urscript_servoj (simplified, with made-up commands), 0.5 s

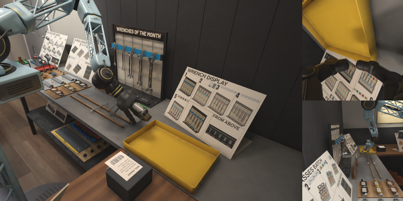R joints -9 69 -50 138 -3 -41 -66, 433 -441 938, 24 -70 -67, 49 68 -54, 14, tips 0 -20 157, 30 130 152, 0 17 160, -30 126 155. Torso joints 652. Camera -171 -827 1437, 75 46 -48, 53 -84 3
servoj([-0.1609, 1.2105, -0.8647, 2.4026, -0.0577, -0.7106, -1.1545])
rq_move(232)
set_thumb([0.000, -0.020, 0.157])
set_index([0.030, 0.130, 0.152])
set_middle([0.000, 0.017, 0.160])
set_ring([-0.030, 0.126, 0.155])
set_torso([0.652])

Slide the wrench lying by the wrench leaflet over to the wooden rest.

servoj([-0.1799, 1.1989, -0.8889, 2.4165, -0.0619, -0.7015, -1.1690])
rq_move(239)
set_thumb([0.000, -0.018, 0.157])
set_index([0.030, 0.124, 0.158])
set_middle([0.000, 0.014, 0.159])
set_ring([-0.030, 0.123, 0.158])
